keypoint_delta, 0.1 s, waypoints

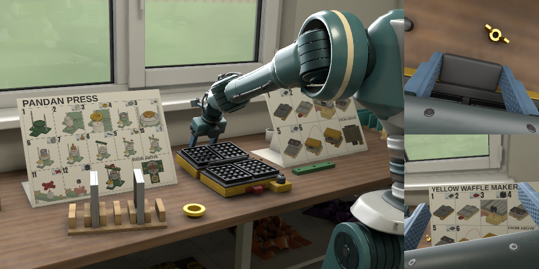R 580 170 1502, -64 7 77, 76 -13 64, 110. L 15 512 1570, -22 91 36, 85 0 52, 70. Base. Camera 563, 1 29 96, 100 -3 0

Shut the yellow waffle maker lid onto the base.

R501500499499499501499499500 L502453495494500495508500503 B500500500
